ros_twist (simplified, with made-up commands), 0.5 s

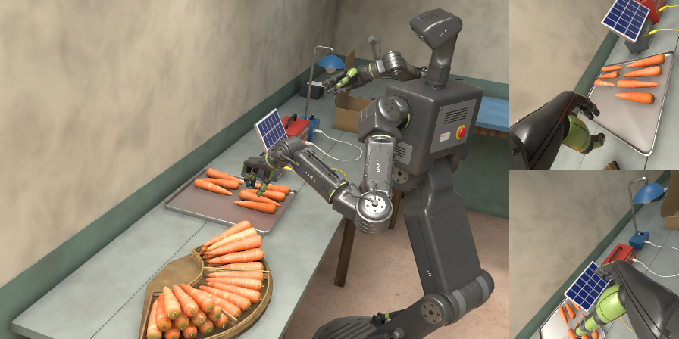R 415 10 388, 30 82 -49, 86 -45 -24, 96, tips 15 -12 123, 21 106 124, 4 106 125, -13 107 122, -28 104 102. L 277 455 153, 17 9 -98, -98 13 -16, 34, tips 15 -22 125, 24 -71 126, 7 -71 125, -10 -41 66, -22 -39 60. Base. Camera -881 1528 915, 67 -62 -41, -64 -76 9

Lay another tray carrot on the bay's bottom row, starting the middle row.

right_twist: {linear: {x: 0.001, y: 0.000, z: 0.000}, angular: {x: 0.00, y: 0.00, z: 0.00}}
right_gripper: {position: 0.096}
right_thumb: {thumb_x: 0.000, thumb_y: 0.000, thumb_z: 0.000}
right_index: {index_x: 0.000, index_y: 0.000, index_z: 0.000}
right_middle: {middle_x: 0.000, middle_y: 0.000, middle_z: 0.000}
right_ring: {ring_x: 0.000, ring_y: 0.000, ring_z: 0.000}
right_little: {little_x: 0.000, little_y: 0.000, little_z: 0.000}
left_twist: {linear: {x: 0.071, y: -0.101, z: -0.015}, angular: {x: -0.10, y: -0.03, z: -0.68}}
left_gripper: {position: 0.034}
left_thumb: {thumb_x: 0.000, thumb_y: 0.000, thumb_z: 0.000}
left_index: {index_x: 0.000, index_y: 0.000, index_z: 0.000}
left_middle: {middle_x: 0.000, middle_y: 0.000, middle_z: 0.000}
left_ring: {ring_x: 0.000, ring_y: 0.000, ring_z: 0.000}
left_little: {little_x: 0.000, little_y: 0.000, little_z: 0.000}
cmd_vel: {linear: {x: 0.000, y: 0.000}, angular: {z: 0.000}}
